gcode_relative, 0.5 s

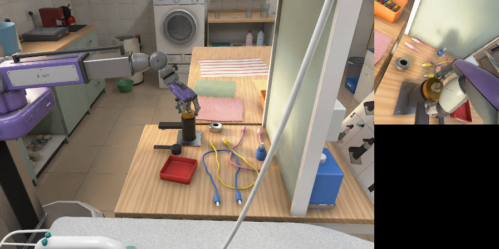R 782 11 131, -1 1 -100, 90 -44 -2, 54, tips 14 13 122, 24 82 123, 6 82 123, -8 29 70, -17 31 62. Base. Camera 847 -997 670, -6 86 -51, 100 5 -3

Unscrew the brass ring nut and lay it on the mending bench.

G91 G1 X0.9 Y-0.3 Z0.5 A0.2 B-0.1 C-59.0 S45.4
M100 (thumb) 0.6 4.1 0.0
M100 (index) 0.1 -4.6 0.0
M100 (middle) 0.0 -5.1 0.0
M100 (ring) 0.1 3.7 6.7
M100 (little) -1.6 0.7 8.7
